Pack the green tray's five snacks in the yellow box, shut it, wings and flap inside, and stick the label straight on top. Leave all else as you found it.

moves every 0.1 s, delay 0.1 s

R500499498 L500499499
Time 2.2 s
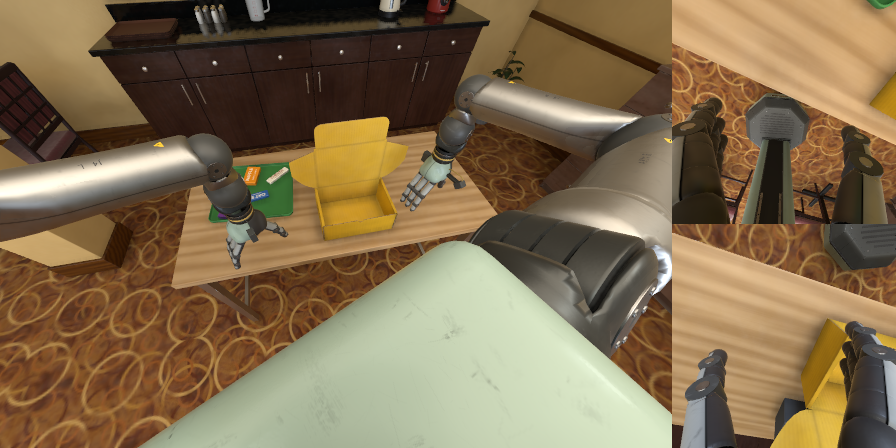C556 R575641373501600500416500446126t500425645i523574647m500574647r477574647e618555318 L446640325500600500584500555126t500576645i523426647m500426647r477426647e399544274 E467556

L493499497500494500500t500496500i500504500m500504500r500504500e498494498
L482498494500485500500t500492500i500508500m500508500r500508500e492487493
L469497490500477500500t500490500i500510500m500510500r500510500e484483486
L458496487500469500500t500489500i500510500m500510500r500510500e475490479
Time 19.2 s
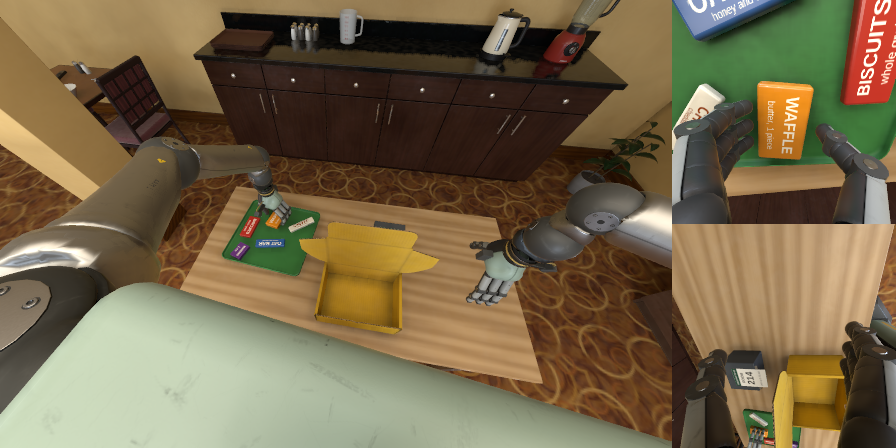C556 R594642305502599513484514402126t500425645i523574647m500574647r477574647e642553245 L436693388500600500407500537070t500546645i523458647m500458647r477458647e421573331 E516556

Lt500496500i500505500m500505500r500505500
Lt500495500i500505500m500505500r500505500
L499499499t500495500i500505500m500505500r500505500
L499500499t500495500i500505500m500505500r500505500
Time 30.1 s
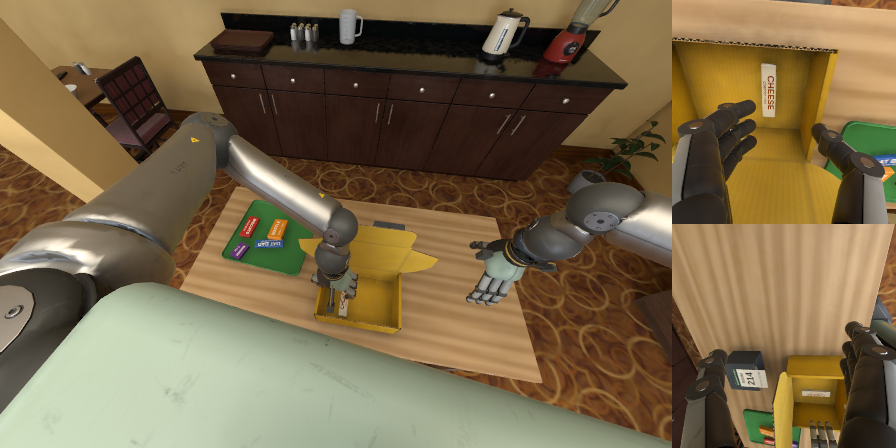C556 R594642306502599513484514402126t500425645i523574647m500574647r477574647e641553245 L496667305501600504401500516065t500542645i523459647m500459647r477459647e439564337 E516556

L439499512
L441499514499500500500
L443502516498500501500
L448507522496500501500
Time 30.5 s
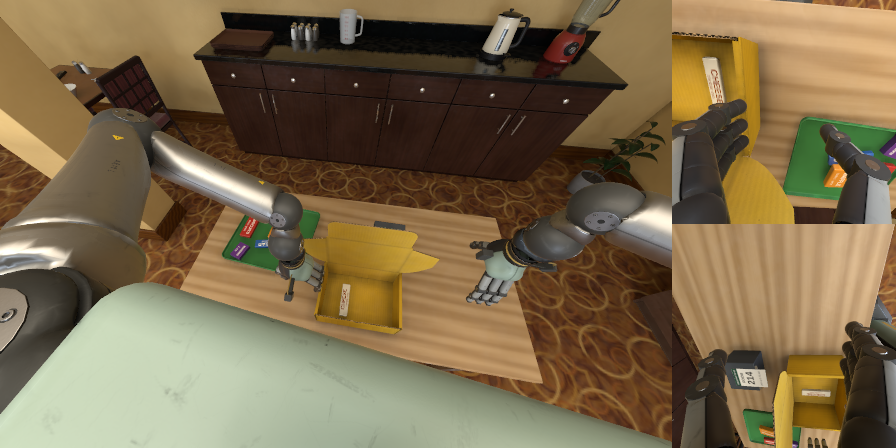C556 R594642305502599513484514402126t500425645i523574647m500574647r477574647e642553245 L471666311501600502401501516082t500551645i523451647m500451647r477451647e408560329 E516556

L453512531495500501500e462493475
L464514543495500501500
L478514551496500501500
L485513556
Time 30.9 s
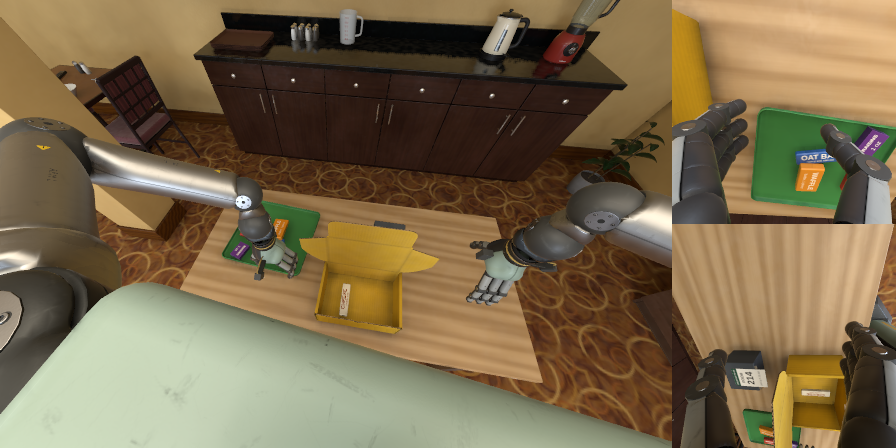C556 R595642306502599513484514402126t500425645i523574647m500574647r477574647e642553245 L451671324500600495401501516083t500551645i523451647m500451647r477451647e391557319 E516556

L488511556499500501500
L490510557e522502515
L491509557500500500500e528502518
L491508557500500500500
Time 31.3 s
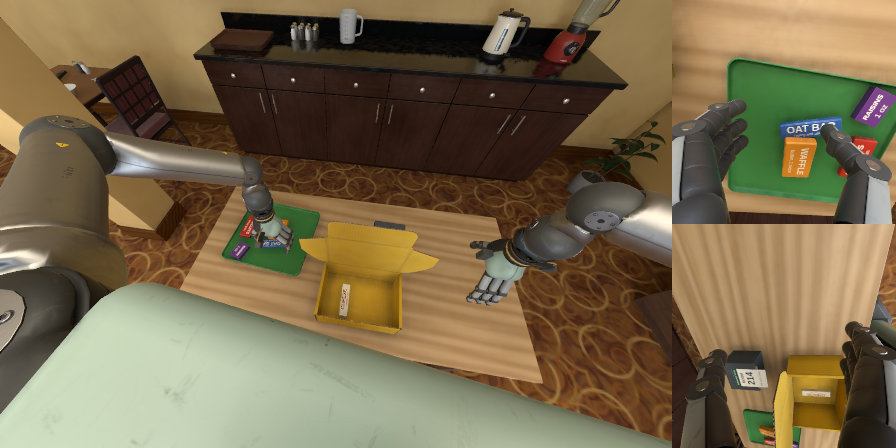C556 R594642305502599513484514402126t500425645i523574647m500574647r477574647e642553245 L445676349499600492401500516083t500551645i523451647m500451647r477451647e397558323 E516556

L492507554
L494505542
L496503529500500501500
L497501515
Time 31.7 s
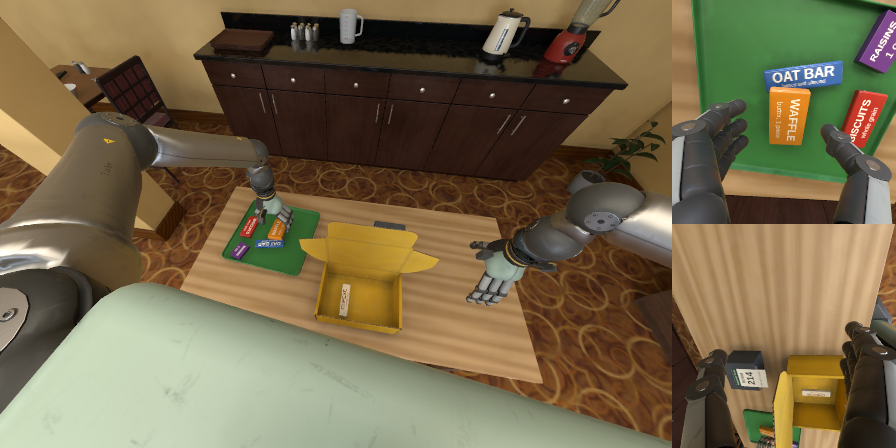C556 R594642305502599513484513402126t500425645i523574647m500574647r477574647e642553245 L441680371499600491401501516083t500551645i523451647m500451647r477451647e409561329 E516556

hold
hold
hold
L499511497501499500500t500497500i500501500m500501500r500501500
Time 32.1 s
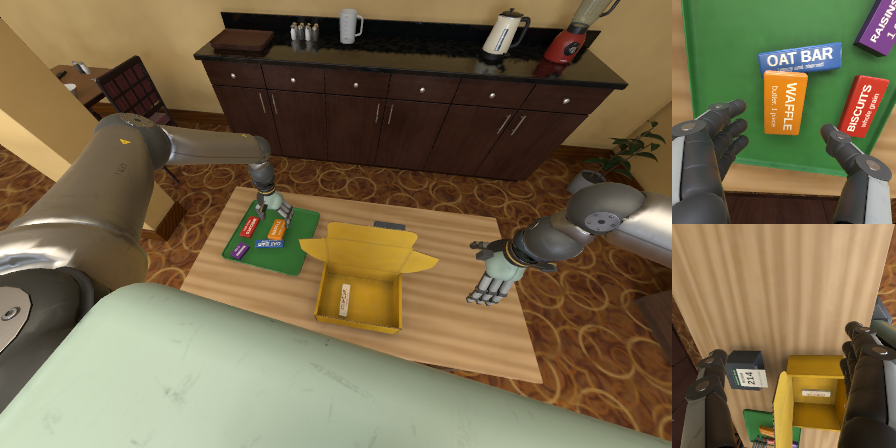C556 R594642305502599513484514402126t500425645i523574647m500574647r477574647e642553245 L440680375498600490401500516083t500551645i523451647m500451647r477451647e413562331 E516556

L498522494t500494500i500504500m500505500r500504500
L498524493501500499500
L499518496502500499500i500504500m500505500r500504500
L498514496i500504500m500505500r500504500
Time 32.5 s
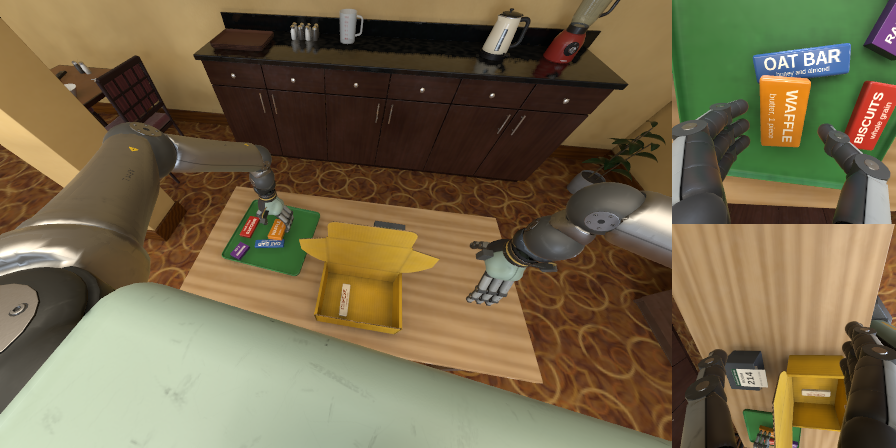C556 R594642305502599513484513402126t500425645i523574647m500574647r477574647e642553245 L440688374499600491401500515075t500547645i523454647m500454647r477454647e413567330 E516556

L499512497i500504500m500505500r500504500
L500507499t500498500i500505500m500505500r500505500
Lt500497500i500505500m500505500r500505500
L500500499t500496500i500505500m500505500r500505500
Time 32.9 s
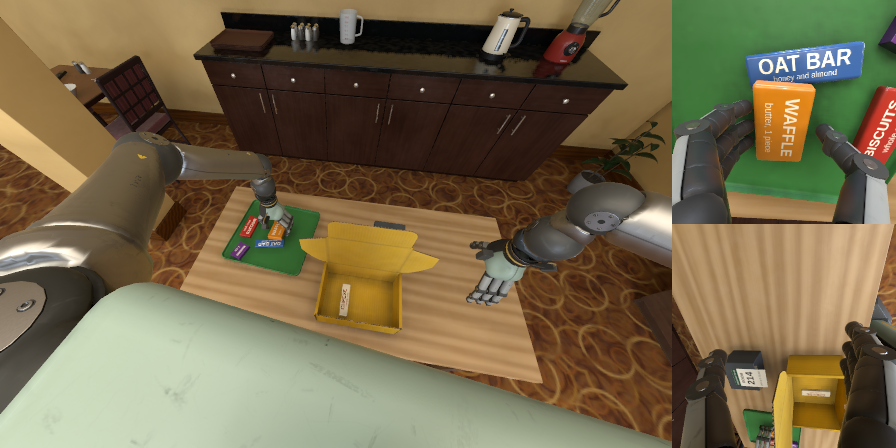C556 R594642305502599513484514402126t500425645i523574647m500574647r477574647e642553245 L440693373499600492401500515069t500545645i523458647m500459647r477458647e414570330 E516556

Lt500495500i500505500m500505500r500505500
Li500505500m500505500r500505500
Lt500495500i500505500m500505500r500505500
Lt500495500i500505500m500505500r500505500
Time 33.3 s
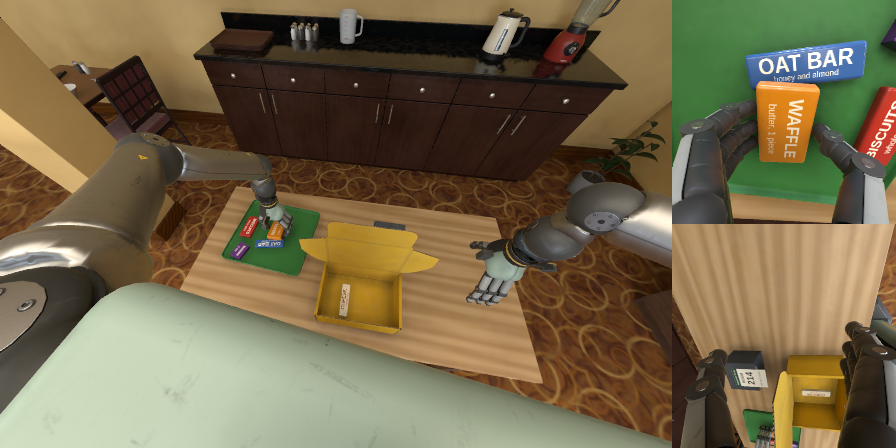C556 R594642305502599513484514402126t500425645i523574647m500574647r477574647e642553245 L440694373499600492401500515059t500541645i523464647m500465647r477464647e414570330 E516556

Lt500495500i500505500m500501500r500505500
L500500499t500501500i500501500r500506500
Lt500496499i500502499m500503499r500502499
Lt500487498i500506499m500507499r500505499
Lt500479496i500510498m500510498r500508498
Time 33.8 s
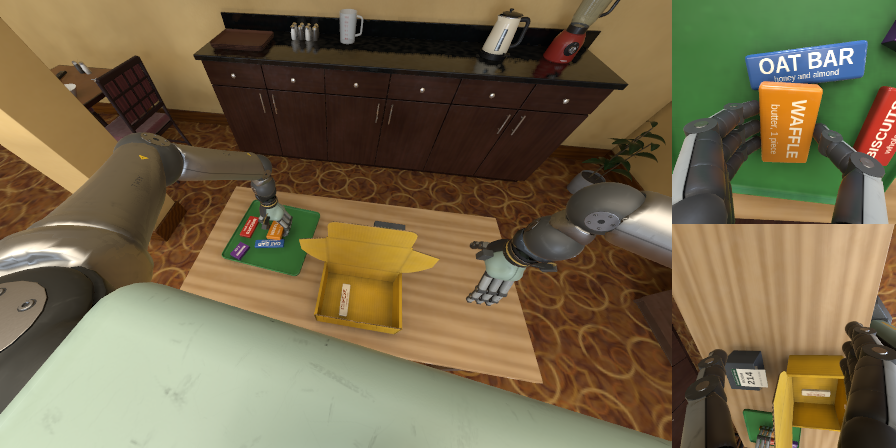C556 R594642305502599513484514402126t500425645i523574647m500574647r477574647e642553245 L440694373499600492401500515055t500540645i523467647m500467647r477468647e414570330 E516556

L500499499t500478495i500510498m500510498r500510498
Li500511498m500511498r500511498
Lm500512498
Li500512498
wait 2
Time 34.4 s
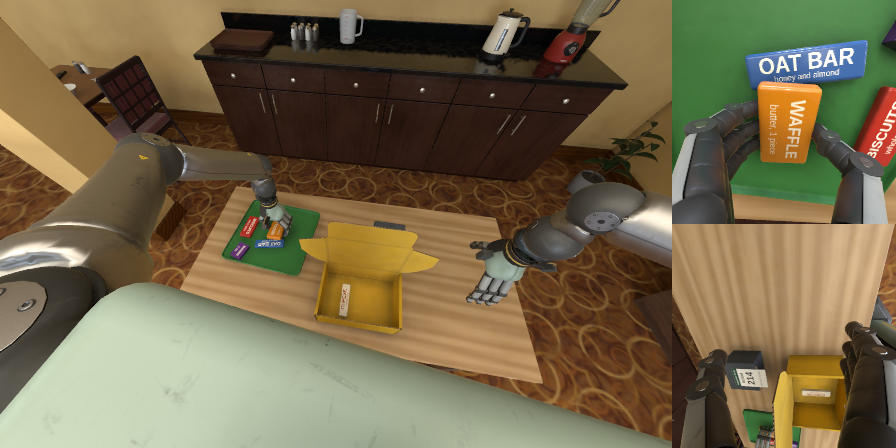C556 R594642305502599513484514402126t500425645i523574647m500574647r477574647e642553245 L440694373499600492401500515053t500538645i523467647m500468647r477468647e414570330 E516556

hold
L500484496e496488502
L502472490
L506474472
L511484452
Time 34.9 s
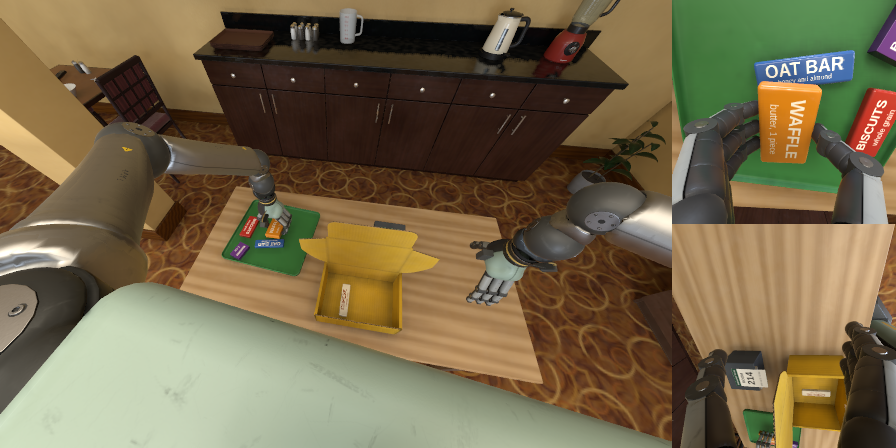C556 R594642305502599513484513402126t500425645i523574647m500574647r477574647e642553244 L441686370499600493401500515053t500538645i523467647m500468647r477468647e411565329 E516556

L514490441
L515493439501500500500e480496489
L516494439e485498491
L516492441e489500493
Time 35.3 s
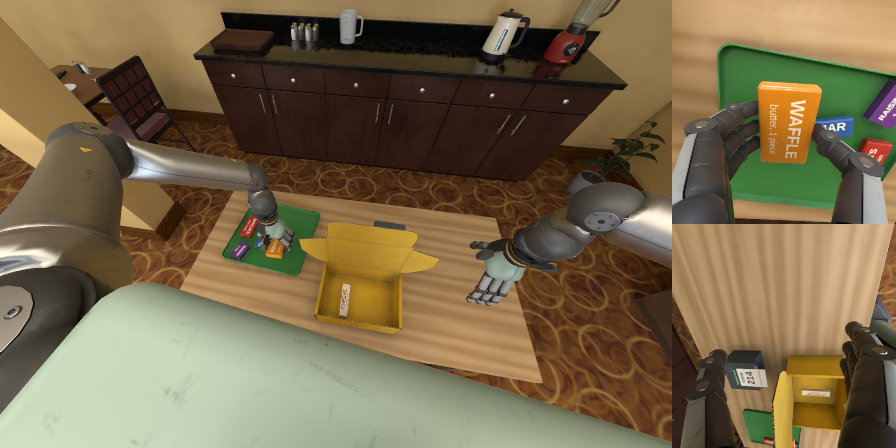C556 R594642305502599513484514402126t500425645i523574647m500574647r477574647e642554245 L447683346499600494401500515053t500538645i523467647m500468647r477468647e399562324 E516556

L515488439e491500494
L515481441501500500500e492499495
L516471451505500499500e495495497
L521463460507501498500e502491503
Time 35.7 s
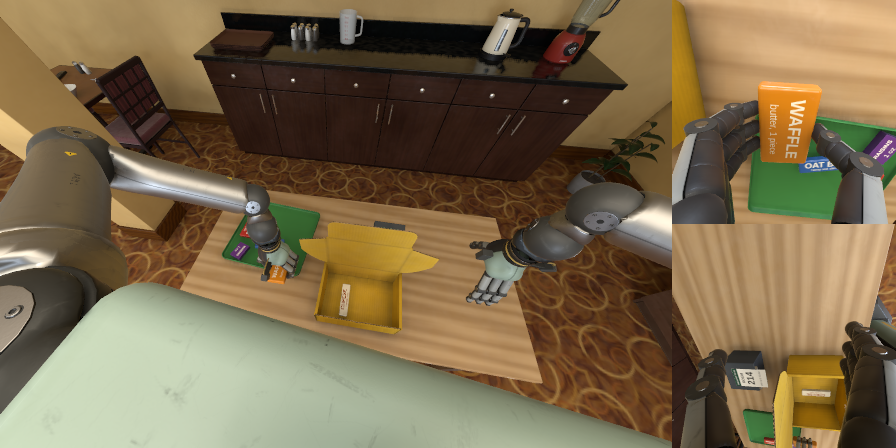C556 R594642305502599513484513402126t500425645i523574647m500574647r477574647e642553245 L454676321499600496401500515053t500538645i523467647m500468647r477468647e395562321 E516556

L535469472505501499500e530493520
L550481480e557499533
L559491486501500500500
L562496487
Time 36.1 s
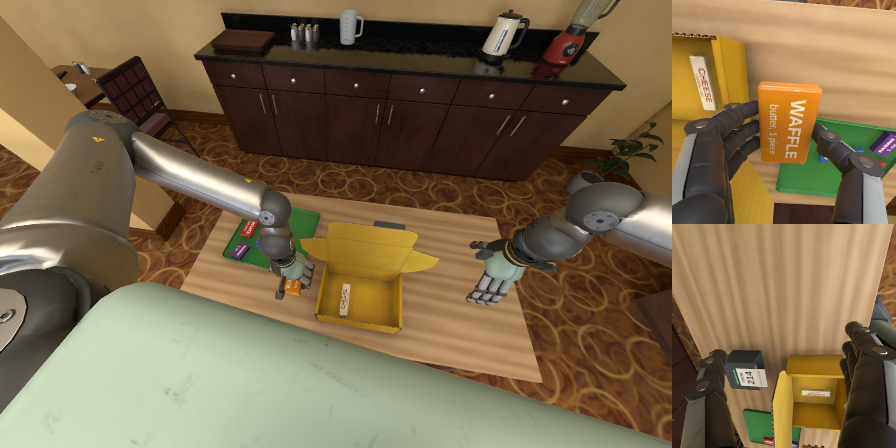C556 R595642306502599513484514402126t500425645i523574647m500574647r477574647e642553246 L472665311501600503401500516053t500538645i523467647m500468647r477468647e406559329 E516556

L562499486500500500500
L560500487e573508510
L560501487e571504504
L559502488e570494499
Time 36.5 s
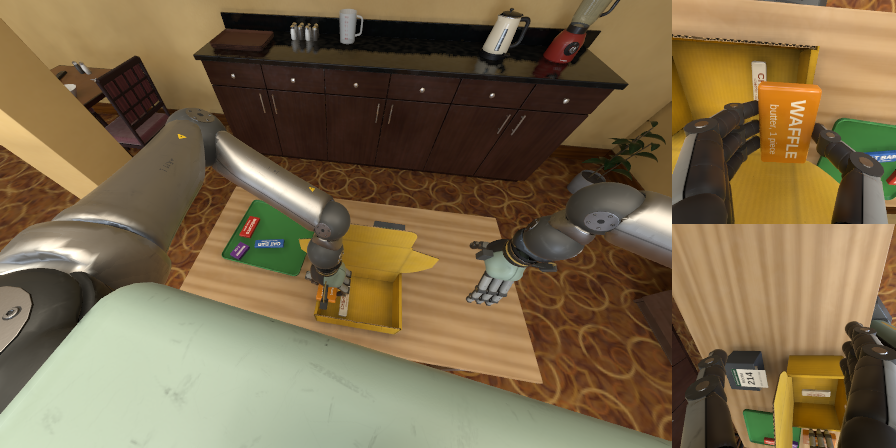C556 R594642305502599513484514402126t500425645i523574647m500574647r477574647e642553245 L498665305500600504401500516053t500538645i523467647m500468647r477468647e438563337 E516556

L559503489501500499500e567495493
L557505490e558504488
L543516492e543514486
L526529495
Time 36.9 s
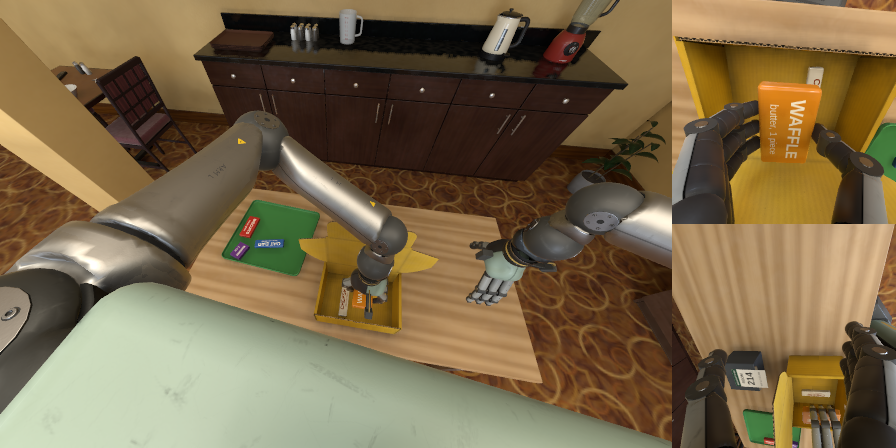C556 R594642305502599513484513402126t500425645i523574647m500574647r477574647e641553245 L524668301500600505401500516053t500538645i523467647m500468647r477468647e466563334 E516556

L511538498e510532489
L502542499e502534490
L498540500
L498534500
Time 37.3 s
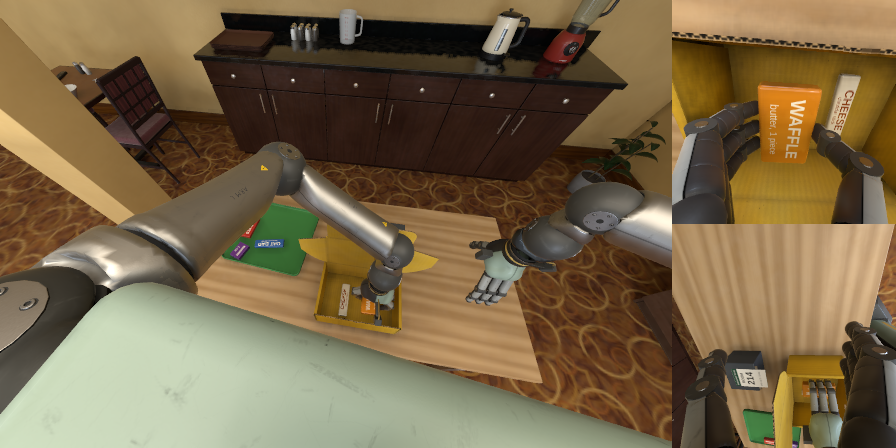C556 R594642306502599513484514402126t500425645i523574647m500574647r477574647e641553245 L529685300500600504401500516053t500538645i523467647m500468647r477468647e474575329 E516556

L499524499
L499516499
L499507500
hold
